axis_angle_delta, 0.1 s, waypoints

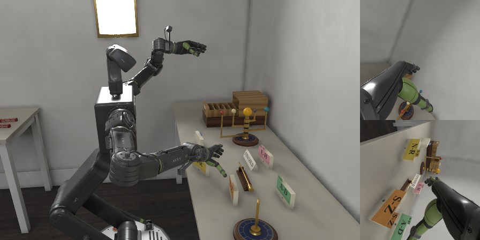R 461 -289 149, 80 -11 -60, 13 99 -1, 96, tips 15 -37 106, 21 130 107, 4 130 108, -13 131 104, -31 125 83. L 463 205 561, 84 -44 -33, -51 -84 -19, 96, tips 15 12 123, 21 -106 124, 4 -106 125, -13 -107 122, -28 -104 102. Base. Camera 115 -1340 803, 14 92 -37, 99 -15 -1

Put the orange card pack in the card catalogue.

right position: 1.6 -1.0 -3.8; rotation: -0.26 -0.83 -0.49 0.4; thumb: 0.0 0.0 0.0; middle: 0.0 -0.1 0.0; ring: 0.0 0.0 0.0; little: 0.0 0.0 0.0
left position: 0.0 0.0 0.0
base: 0.0 0.0 0.0
